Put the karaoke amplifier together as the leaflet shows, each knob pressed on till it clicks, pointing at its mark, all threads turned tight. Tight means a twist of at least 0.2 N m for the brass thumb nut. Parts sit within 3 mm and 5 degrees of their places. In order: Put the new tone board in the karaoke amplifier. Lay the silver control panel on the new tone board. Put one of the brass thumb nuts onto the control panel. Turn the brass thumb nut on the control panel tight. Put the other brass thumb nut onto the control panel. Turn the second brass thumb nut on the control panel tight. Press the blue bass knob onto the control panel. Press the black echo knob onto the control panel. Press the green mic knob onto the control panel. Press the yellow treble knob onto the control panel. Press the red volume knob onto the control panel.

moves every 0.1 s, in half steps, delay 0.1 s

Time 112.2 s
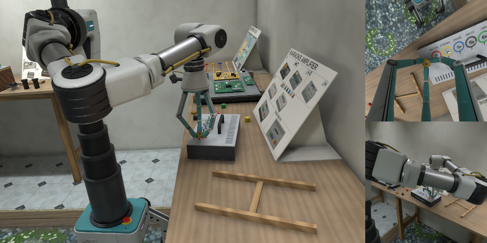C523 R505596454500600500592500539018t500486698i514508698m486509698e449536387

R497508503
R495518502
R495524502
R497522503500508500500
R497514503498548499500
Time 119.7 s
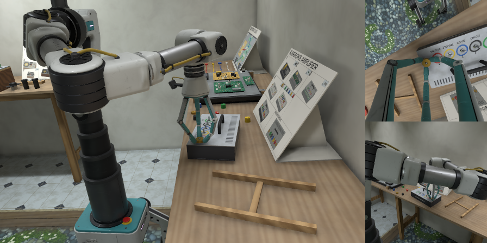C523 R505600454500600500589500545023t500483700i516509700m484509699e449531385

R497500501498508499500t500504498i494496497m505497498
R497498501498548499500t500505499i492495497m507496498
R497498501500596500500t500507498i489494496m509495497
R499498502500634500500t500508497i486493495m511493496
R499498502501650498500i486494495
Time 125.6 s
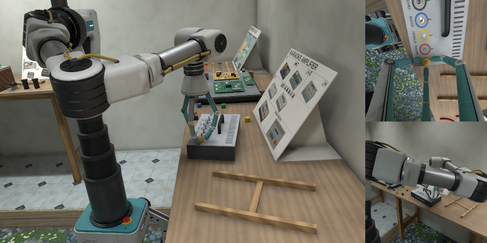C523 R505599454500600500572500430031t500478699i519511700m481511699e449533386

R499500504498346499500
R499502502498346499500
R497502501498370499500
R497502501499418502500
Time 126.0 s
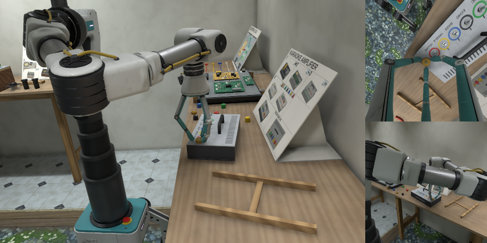C523 R505599454501600500599499511031t500478699i519511700m481511699e449532386

hold
R499498504500490500500
hold
hold
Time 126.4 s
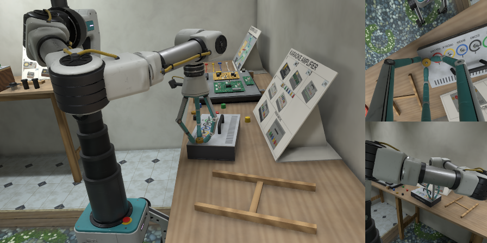C523 R505600454500600500589500545031t500478699i519511700m481511699e449531386

R499502502t500502500i497499500m502499500
R499504502t500504500i496498500m504498500
R499504502i496498500
Ri496497499m503498499
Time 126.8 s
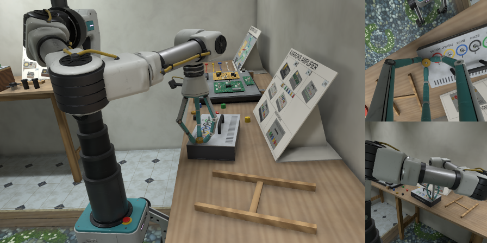C523 R505600454500600500589500545026t500481699i517510699m483510699e449531386

Rt500511496i484491494m515491494
R497500501500508500500t500519493i475486489m524486490
R497498501500548500500
R497498501500596500500m524488490e496500499
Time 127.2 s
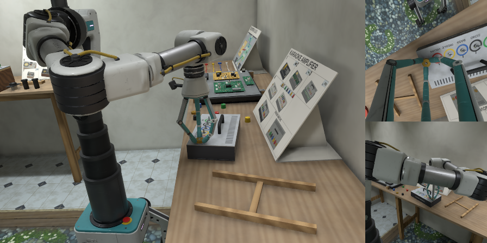C523 R505601454500600500590500543019t500485698i514508699m486507698e449532386

R499498504500634500500i475487489
R499498504500650500500t500515495m522487491
R499498504500654500500i474489490
R499498502500654500500
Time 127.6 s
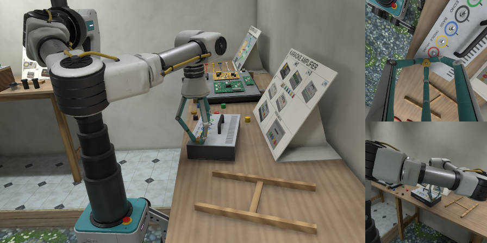C523 R505601454500600500596500473018t500485698i515507699m487508698e449532386

R499498502500654500500
R497498501500654500500
R497496501500656500500
R497496501501656498500
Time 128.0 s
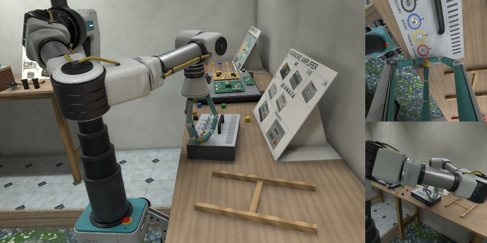C523 R505601455500600500540500409018t500485698i514507699m486508698e449535386

R497498501498656499500
R497498501498654499500t500515495i475490490m521488491
R497498501500654500500
R497496501501654498500e493508497
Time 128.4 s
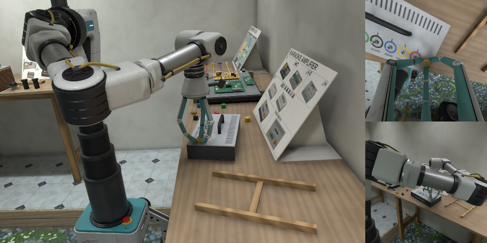C523 R505601455500600500455500411018t500485698i514507699m486508698e448537387

R497496501501656498500
R497496501500656500500
R497498501500656500500
R497498501500654500500
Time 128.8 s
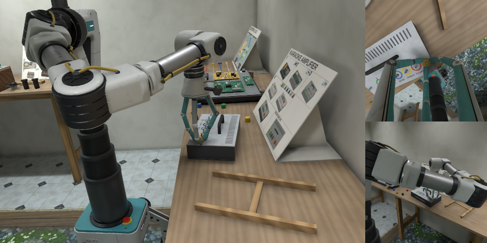C523 R505601455500600500402500479018t500485698i514507699m486507698e448539387

R497496501500654500500
R497496503500654500500
R497496501500654500500
R497496503500656500500
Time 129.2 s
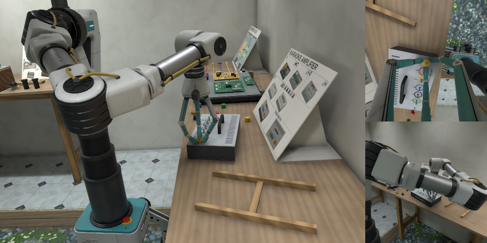C523 R505601454500600500421500562018t500485698i513508699m486507698e447542388

R497496503500656500500t500514495i476491490m523490491
R497496503500656500500
R497496503500654500500
R497496503500646500500
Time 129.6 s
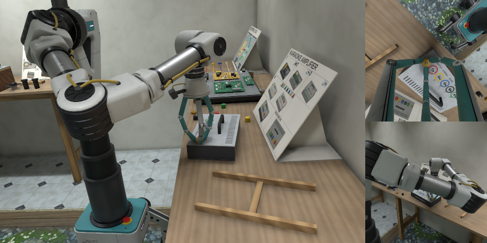C523 R505601454500600500498500600018t500485698i513508699m486508699e447546389

R499496504500606500500
hold
hold
Rt500511497i479492492m520491492
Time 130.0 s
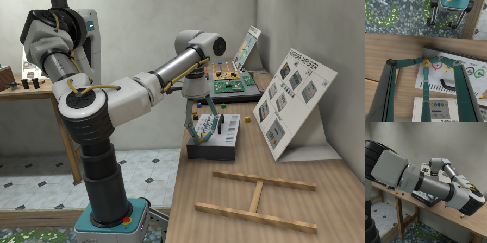C523 R505601454500600500552500585018t500485698i513508699m486508699e447549391

hold
R497496501498500499500
hold
hold
R499492502t500505499i490496497m510496497
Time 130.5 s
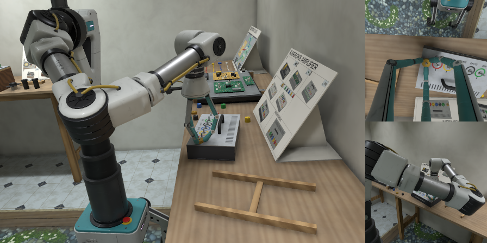C523 R505601454500600500553500585019t500485698i514508699m486508699e447549391

R499490504500492500500t500499500i500499500m500499500
R499488504500452500500i501500500m499500500
R499488504500404500500t500498500i501501500m499500500
R497490501500366500500t500498500i501501500m499501500
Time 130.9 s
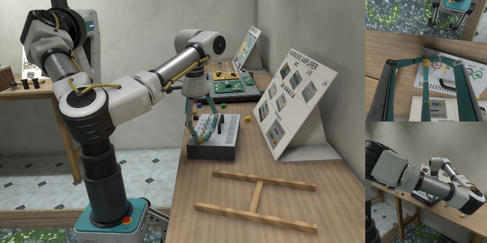C523 R505600454500600500541500591022t500483698i515509699m484508699e447549391

R497494501500352500500i502501500m499501500
R499498502500348500500i503502500m498502500
R499498504500346500500t500498500
R499498502498346499500t500498501i502501500m498501500
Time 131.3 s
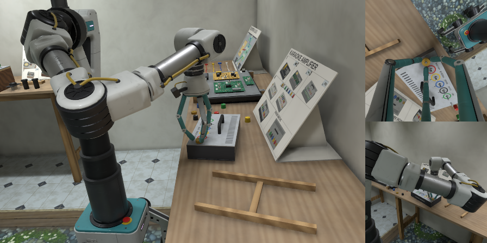C523 R505599454500600500461500592027t500481699i518510699m483510699e447545389

R499498502498346499500t500498501e500472489
R497498501498346499500
R497498501499346502500t500499500
R497496503499344502500
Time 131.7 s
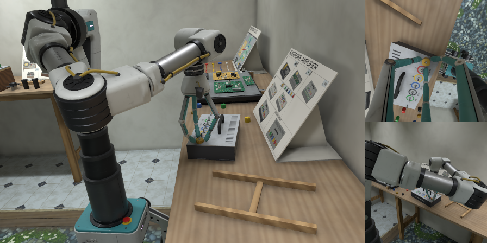C523 R505599454500600500404501528030t500479699i519511699m481511699e448541388

R499496502500344500500
R499496504500344500500
R499498504500346500500
R497498503500346500500
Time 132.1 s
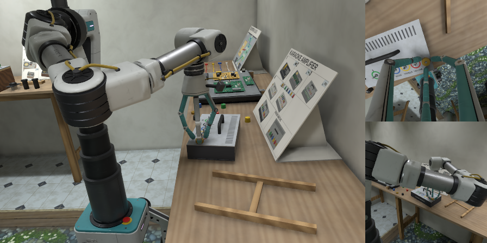C523 R505599454500600500418500443031t500478699i519511699m481511699e448538387

R499498502500346500500
R497498501500346500500
R499498502500346500500
R499498502500346500500
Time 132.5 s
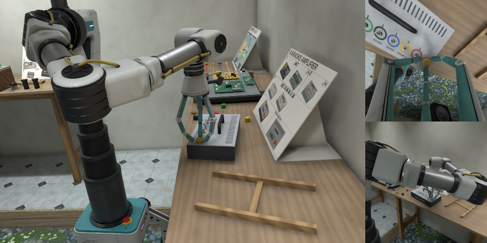C523 R505599454500600500491500400031t500478699i519511699m481511699e449536387

R497498501500346500500
R497498501500346500500
R497496501500346500500
R499496504500344500500
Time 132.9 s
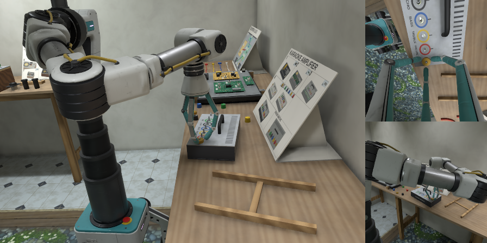C523 R505599454500600500571500429031t500478699i519511699m481511699e448534386

R499498504498344499500
R499502504498346499500e500484496
R499504502498354499500
R499502502499394502500
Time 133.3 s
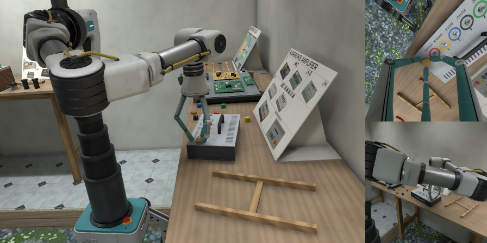C523 R505600455501600500599499510031t500478699i519511699m481511699e449532386

hold
hold
hold
hold
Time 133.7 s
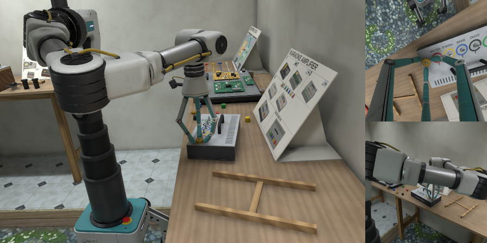C523 R505600454500600500590500544031t500478699i519511699m481511699e449531386

hold
R499500502t500505500i496498500m504498500
R499504502501500498500
Rt500505500i496498500m504498500
R497502501t500503499i495497499m505498499
Rt500510497i487493496m512493496
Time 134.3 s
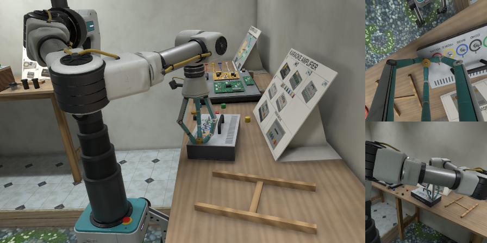C523 R505601454500600500590500544023t500482699i515509699m484509699e449531385

R497498501500508500500t500515494i480489492m519489492
R497498501500548500500t500513496i483490493m517490493
R499498502500596500500t500510497i485491494m515491495
R499498504500634500500i485492494m514492495
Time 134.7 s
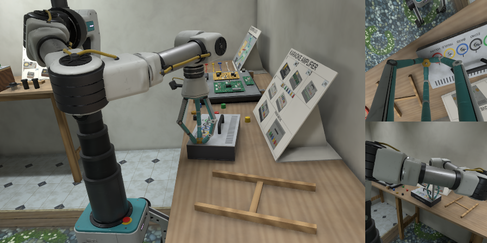C523 R505601454500600500592499538019t500485698i514508699m486508699e449531385

R499498504500650500500t500509497i485494494m513491495
R499498504500654500500t500509497i485495495m512492495
R499498502500654500500t500508497i486495495
R499498502500654500500t500509497i485494495
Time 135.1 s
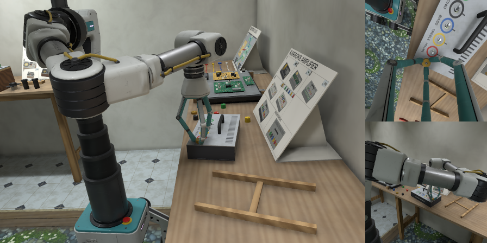C523 R505601454500600500592500461019t500485698i515507699m486508699e449533386

R497498501500654500500
R497496501500654500500t500511496i483493493m515491494
R497498501501654498500t500512496i482493493
R497498501500654500500e494508500
